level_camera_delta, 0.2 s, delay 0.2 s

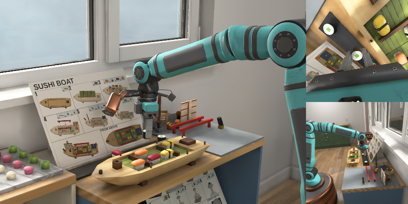R -10 522 1552, 0 100 0, 30 0 -95, 30. Camera 596, 1 25 97, 100 -2 0

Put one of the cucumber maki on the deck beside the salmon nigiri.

R463468387500501500498
